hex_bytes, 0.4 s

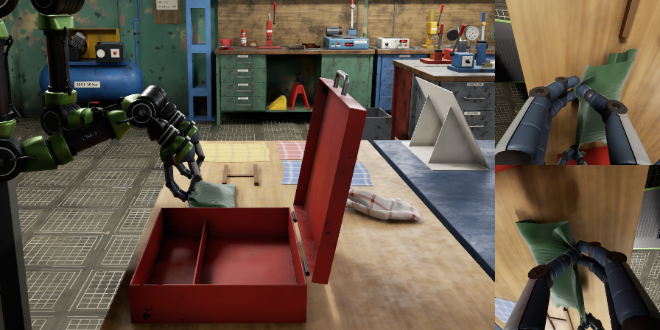R -161 479 1451, 18 98 0, -98 18 2, 0, tips 0 -5 146, 12 7 148, -12 6 146. L -166 478 1646, 18 98 -1, 98 -18 -2, 0, tips 0 6 146, 12 -6 148, -12 -5 147. Base. Camera 545, 0 27 96, 100 0 0

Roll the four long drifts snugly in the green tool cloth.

81483985D800800800FFF8008008008008008008008008008127C9865800800800FFF800800800800800800800800800800800800
